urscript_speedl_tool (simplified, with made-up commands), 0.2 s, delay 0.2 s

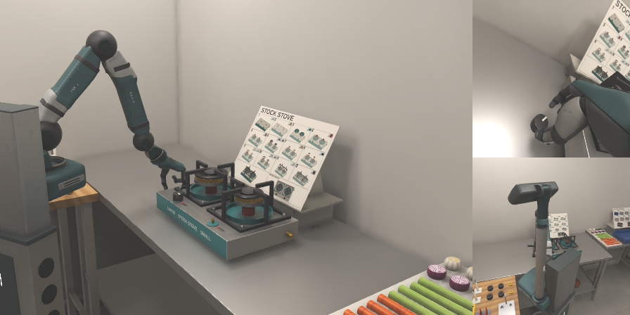R -230 640 1736, -4 98 17, 96 0 27, 32, tips 15 14 124, 16 79 125, 7 44 74. Base. Camera 695, 0 29 96, 100 -1 0

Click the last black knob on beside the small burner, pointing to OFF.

speedl(in_tool([-0.014, -0.001, 0.079, 0.00, 0.00, 0.00]), a=5)
rq_move(189)
set_thumb([-0.001, 0.031, 0.000])
set_index([0.000, -0.026, 0.000])
set_middle([0.000, 0.000, 0.000])
set_base([0.000, 0.000, 0.00])
